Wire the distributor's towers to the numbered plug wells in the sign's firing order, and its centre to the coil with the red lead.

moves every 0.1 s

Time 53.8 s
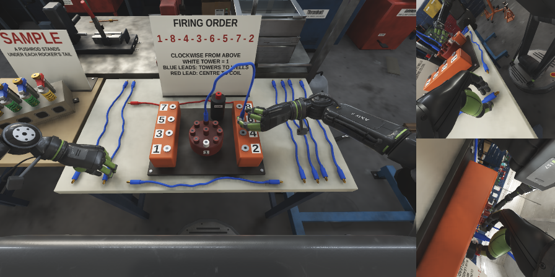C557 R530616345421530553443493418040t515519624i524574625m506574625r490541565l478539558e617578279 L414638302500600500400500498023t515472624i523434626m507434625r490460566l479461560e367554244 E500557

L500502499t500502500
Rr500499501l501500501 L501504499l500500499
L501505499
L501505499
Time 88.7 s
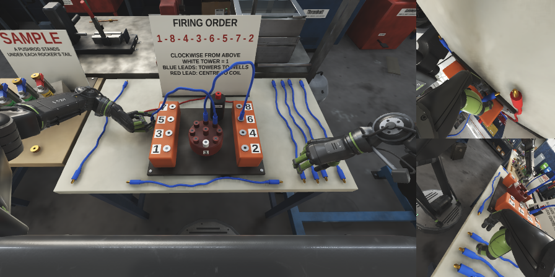C557 R579631304501600500400501499040t515519624i524574625m506574625r490540566l479539559e634554245 L443636358585529544470457585013t515469625i524442627m506440626r490460566l478461560e393570293 E500557

Lt500500499i500502499m500506500
Lm500506499
Lt501492498i499506498m500501499l501500499
Lt501485497i498508498m500501498r500500498l501500498
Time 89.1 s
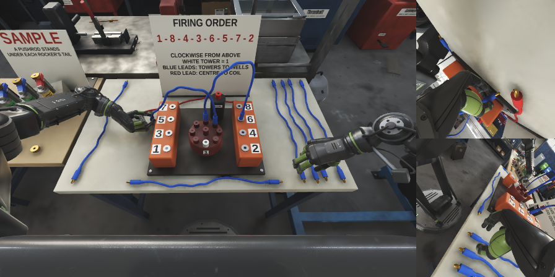C557 R579631304501600500400501499040t515519624i524574625m506574625r490540566l479539559e634554245 L443636358584530545470457585011t515470625i524444626m506443625r490460566l479461560e393570293 E500557

Lt501480495i498510497m500503497r500500497l501500497
Lm499506497
Lt502481494i497512496m499509496r500500497l501500497
L499488498499499499500t505468486i495519492m499515492r500500497
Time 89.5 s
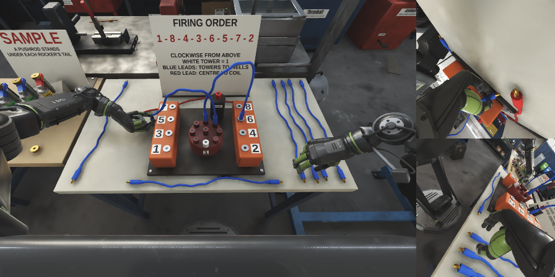C557 R579631304501600500400501499040t515519624i524574625m506574625r490540566l479539559e634554245 L443635358584530545470458585009t514467625i524444626m506442625r491460562l479461556e393570293 E500557

L499475497496497497500t508455474i493526487m499522488l500500498
L501464494493496495500t508453472i494527486m498522487r500500497l500500498
L504459491491495493500t508453472i494528485l500500498
L510459488490493492500m499522487r500499497l500499498
